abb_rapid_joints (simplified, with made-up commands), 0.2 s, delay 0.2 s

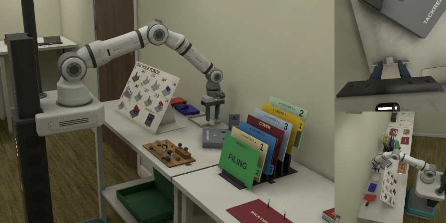R joints 6 67 66 0 48 -99, 736 -73 49, 0 0 -100, -100 -4 0, 42. Torso joints 602. Base. Camera -389 -1879 850, 41 85 -34, 90 -43 0
MoveAbsJ [6.2,66.8,65.7,0.2,47.7,-98.9], v10, fine, tool0;
g_MoveTo 41.8;
Set_torso [601.6];
Set_base [0.0,0.0,0.0];

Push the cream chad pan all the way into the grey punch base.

MoveAbsJ [6.3,69.8,64.0,0.2,46.5,-98.9], v60, fine, tool0;
Set_base [0.2,0.0,0.0];
